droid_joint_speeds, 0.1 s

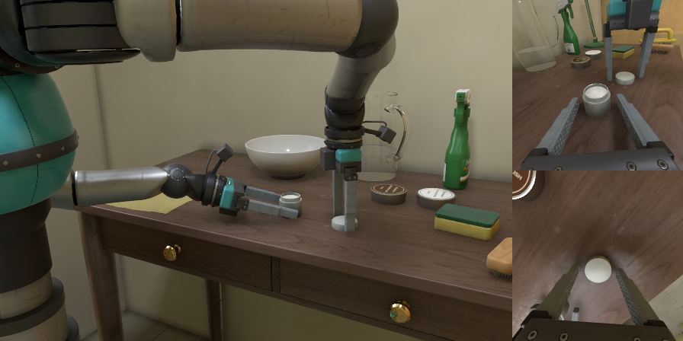R joints 90 43 -118 73 98 -63 -97, 479 -268 18, 1 -1 -100, -81 -58 0, 66. L joints 25 9 -48 77 60 -20 142, 485 -151 19, 54 -79 -30, -82 -57 0, 66. Torso joints 195. Camera -276 -529 341, 83 49 -28, 50 -86 -3

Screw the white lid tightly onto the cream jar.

[0.00, 0.00, 0.00, 0.00, 0.00, 0.00, 0.00, 0.67, 0.03, 0.00, -0.03, -0.05, 0.07, 0.03, -0.05, 0.67, 0.000]
